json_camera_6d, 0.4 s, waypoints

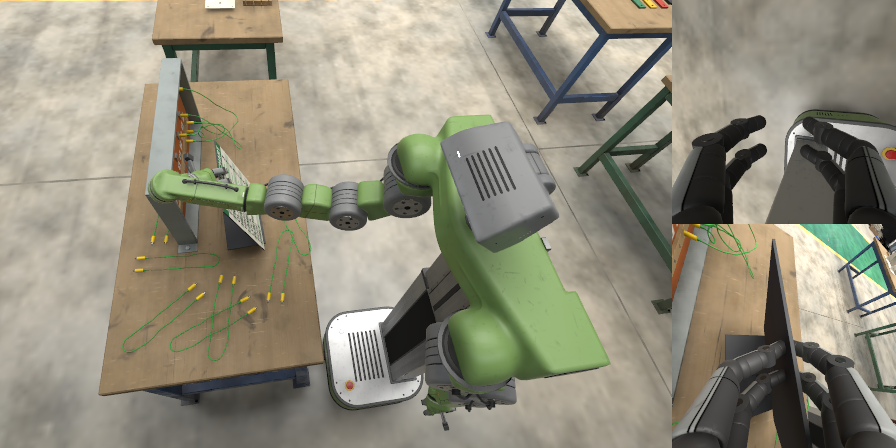R -371 -145 1178, 28 -19 94, 89 -32 -33, 0, tips 18 -3 145, 18 10 146, -18 9 146, -18 -4 145. L 398 713 1410, 21 54 81, -97 22 10, 40, tips 18 28 147, 18 -28 147, -18 -28 147, -18 28 147. Base. Camera 2112, 8 -49 -87
{"right": {"position": [-0.371, -0.145, 1.178], "rotation": [-0.364, -0.928, -0.081, 0.888, -0.319, -0.332], "gripper": 0.000, "thumb": [0.018, -0.003, 0.145], "index": [0.018, 0.010, 0.146], "middle": [-0.018, 0.009, 0.146], "ring": [-0.018, -0.004, 0.145]}, "left": {"position": [0.398, 0.713, 1.410], "rotation": [0.127, 0.809, -0.574, -0.970, 0.223, 0.099], "gripper": 0.040, "thumb": [0.018, 0.028, 0.147], "index": [0.018, -0.028, 0.147], "middle": [-0.018, -0.028, 0.147], "ring": [-0.018, 0.028, 0.147]}, "base": [0.000, 0.000, 0.000]}

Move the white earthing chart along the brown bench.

{"right": {"position": [-0.370, -0.144, 1.175], "rotation": [-0.367, -0.927, -0.080, 0.885, -0.321, -0.336], "gripper": 0.000, "thumb": [0.018, 0.022, 0.128], "index": [0.018, -0.032, 0.114], "middle": [-0.018, -0.033, 0.114], "ring": [-0.018, 0.032, 0.118]}, "left": {"position": [0.398, 0.715, 1.410], "rotation": [0.127, 0.809, -0.574, -0.970, 0.222, 0.099], "gripper": 0.040, "thumb": [0.018, 0.028, 0.147], "index": [0.018, -0.028, 0.146], "middle": [-0.018, -0.028, 0.146], "ring": [-0.018, 0.028, 0.146]}, "base": [-0.003, -0.010, 0.000]}
